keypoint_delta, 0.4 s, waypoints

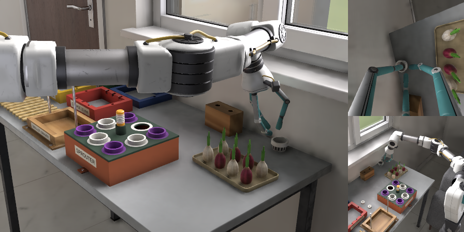R 278 521 1181, 35 92 17, -94 34 8, 21, tips 0 -17 200, 14 8 200, -15 8 200. Base. Camera 605, 0 38 92, 100 0 0

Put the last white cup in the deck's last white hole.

R528518501509497499501501503i500500500m500500500 B500500500
